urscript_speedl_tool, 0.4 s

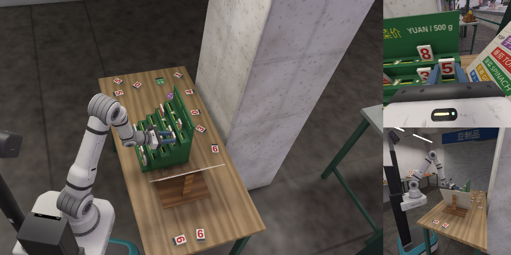R 50 1365 1063, 91 27 32, 33 1 -94, 37. Base. Camera 1572, 9 77 64, 99 -11 0

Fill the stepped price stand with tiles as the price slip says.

speedl(in_tool([-0.003, -0.003, 0.002, 0.03, 0.00, -0.01]), a=5)
rq_move(255)
set_base([0.000, 0.000, 0.000])
